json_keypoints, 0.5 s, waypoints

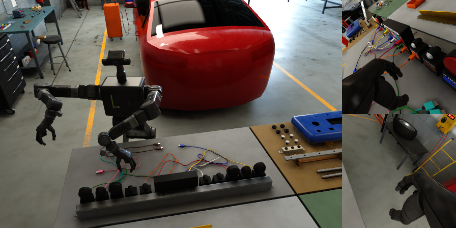R 442 -368 219, 10 9 -99, 76 -65 1, 44, tips 15 17 124, 23 76 125, 7 76 126, -10 41 66, -21 39 60. L 544 117 111, 13 1 -99, 4 -100 -1, 44, tips 15 -17 124, 24 -76 125, 6 -77 125, -10 -40 66, -21 -39 60. Base. Camera 1595 508 1191, -83 -10 -55, -9 100 -3
{"right": {"points": [430.7, -379.3, 337.8, 417.9, -347.4, 218.4, 466.9, -388.9, 219.4], "thumb": [15.0, 17.1, 124.1], "index": [23.5, 76.2, 125.2], "middle": [6.8, 76.2, 125.7], "ring": [-9.5, 40.6, 65.6], "little": [-21.2, 39.1, 59.8]}, "left": {"points": [528.5, 115.6, 230.3, 545.7, 85.0, 111.1, 543.2, 149.3, 111.6], "thumb": [15.2, -17.2, 124.1], "index": [23.6, -76.3, 125.1], "middle": [6.2, -76.9, 125.0], "ring": [-9.7, -40.1, 66.1], "little": [-21.5, -39.1, 59.7]}, "base": [0.0, 0.0, 0.000]}

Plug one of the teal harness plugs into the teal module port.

{"right": {"points": [430.7, -379.0, 337.8, 417.7, -346.7, 218.5, 467.1, -388.9, 219.4], "thumb": [15.0, 17.2, 124.0], "index": [23.2, 77.1, 125.1], "middle": [6.7, 75.6, 125.0], "ring": [-9.5, 40.6, 65.7], "little": [-21.5, 39.7, 59.6]}, "left": {"points": [548.5, 66.2, 199.3, 565.7, 35.2, 80.2, 563.6, 99.3, 80.5], "thumb": [14.8, -17.4, 124.2], "index": [23.6, -76.8, 125.2], "middle": [6.4, -77.6, 125.1], "ring": [-9.8, -40.1, 66.1], "little": [-21.3, -39.2, 59.7]}, "base": [-0.2, 0.2, 0.000]}
